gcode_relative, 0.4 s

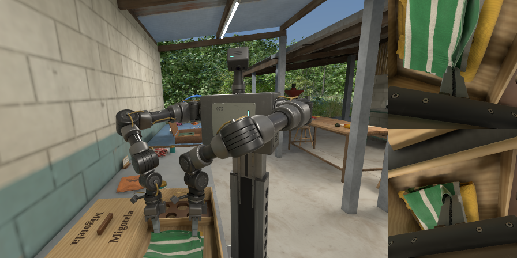R 511 -163 72, 9 14 -99, -82 -55 -15, 2. L 434 -35 71, 18 3 -98, -83 -54 -16, 3. Base. Camera 934 339 602, -80 -56 -19, -57 82 -5

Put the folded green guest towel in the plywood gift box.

T1 G91 G1 X-2.4 Y-2.2 Z-5.6
T2 G91 G1 X-2.5 Y-1.3 Z-4.1 A0.0 B0.0 C0.0 S1.0
